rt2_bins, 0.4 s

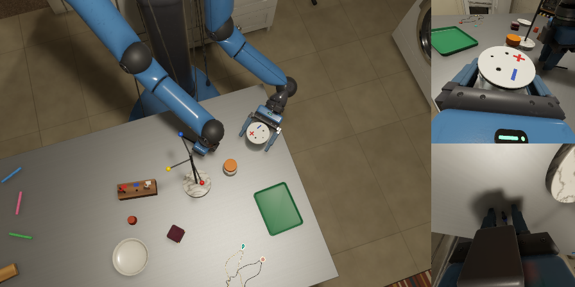R 409 131 15, -12 -19 -98, 84 -54 0, 36. L 409 321 53, 79 -54 -28, -56 -83 1, 94. Base. Camera 846 169 1339, -32 1 -95, 4 100 0

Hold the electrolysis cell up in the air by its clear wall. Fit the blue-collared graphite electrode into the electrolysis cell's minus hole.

0 127 128 128 128 128 128 254 128 128 129 128 128 128 109 128 128 128
